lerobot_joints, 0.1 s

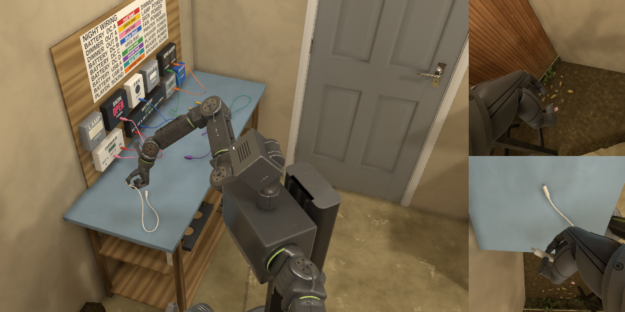R joints 51 117 -84 105 123 -34 145, 338 -577 928, 90 11 -42, -43 1 -90, 0, tips 14 30 90, 16 47 91, 6 37 53, -9 34 48, -18 34 43. L joints 111 68 -100 130 66 -81 87, 471 239 1062, 5 -13 -99, -94 -35 0, 12, tips 14 -22 91, 14 -57 91, 5 -36 62, -8 -34 56, -18 -33 50. Torso joints 710. Base. Camera 530 702 2120, -36 -68 -64, -90 44 3
{"right_j1.pos": 50.8, "right_j2.pos": 116.9, "right_j3.pos": -84.0, "right_j4.pos": 104.8, "right_j5.pos": 122.6, "right_j6.pos": -33.8, "right_j7.pos": 145.2, "right_grip.pos": 0, "right_thumb_x.pos": 14.4, "right_thumb_y.pos": 29.7, "right_thumb_z.pos": 89.7, "right_index_x.pos": 15.6, "right_index_y.pos": 47.1, "right_index_z.pos": 91.5, "right_middle_x.pos": 5.6, "right_middle_y.pos": 37.1, "right_middle_z.pos": 52.9, "right_ring_x.pos": -8.7, "right_ring_y.pos": 34.4, "right_ring_z.pos": 47.8, "right_little_x.pos": -18.0, "right_little_y.pos": 33.8, "right_little_z.pos": 43.5, "left_j1.pos": 111.0, "left_j2.pos": 67.9, "left_j3.pos": -99.6, "left_j4.pos": 130.2, "left_j5.pos": 66.3, "left_j6.pos": -81.0, "left_j7.pos": 86.8, "left_grip.pos": 14, "left_thumb_x.pos": 14.5, "left_thumb_y.pos": -22.3, "left_thumb_z.pos": 90.8, "left_index_x.pos": 14.4, "left_index_y.pos": -56.8, "left_index_z.pos": 91.4, "left_middle_x.pos": 5.4, "left_middle_y.pos": -36.3, "left_middle_z.pos": 62.4, "left_ring_x.pos": -8.1, "left_ring_y.pos": -33.8, "left_ring_z.pos": 55.8, "left_little_x.pos": -18.1, "left_little_y.pos": -32.6, "left_little_z.pos": 50.3, "t1.pos": 710.2, "forward.pos": 0.0, "left.pos": 0.0, "turn_left.pos": 0.0}

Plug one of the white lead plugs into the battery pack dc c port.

{"right_j1.pos": 51.2, "right_j2.pos": 117.0, "right_j3.pos": -84.4, "right_j4.pos": 104.7, "right_j5.pos": 123.1, "right_j6.pos": -34.0, "right_j7.pos": 144.5, "right_grip.pos": 0, "right_thumb_x.pos": 17.6, "right_thumb_y.pos": 51.7, "right_thumb_z.pos": 74.4, "right_index_x.pos": 20.6, "right_index_y.pos": 26.0, "right_index_z.pos": 74.6, "right_middle_x.pos": 5.6, "right_middle_y.pos": 37.1, "right_middle_z.pos": 52.9, "right_ring_x.pos": -8.8, "right_ring_y.pos": 34.5, "right_ring_z.pos": 47.5, "right_little_x.pos": -17.6, "right_little_y.pos": 33.8, "right_little_z.pos": 43.5, "left_j1.pos": 111.2, "left_j2.pos": 67.9, "left_j3.pos": -99.5, "left_j4.pos": 130.6, "left_j5.pos": 66.4, "left_j6.pos": -81.3, "left_j7.pos": 87.1, "left_grip.pos": 14, "left_thumb_x.pos": 14.5, "left_thumb_y.pos": -22.3, "left_thumb_z.pos": 90.8, "left_index_x.pos": 14.3, "left_index_y.pos": -56.9, "left_index_z.pos": 91.4, "left_middle_x.pos": 4.6, "left_middle_y.pos": -36.2, "left_middle_z.pos": 62.1, "left_ring_x.pos": -8.2, "left_ring_y.pos": -34.5, "left_ring_z.pos": 55.6, "left_little_x.pos": -18.0, "left_little_y.pos": -32.7, "left_little_z.pos": 50.3, "t1.pos": 710.2, "forward.pos": -5.0, "left.pos": -5.0, "turn_left.pos": 0.2}
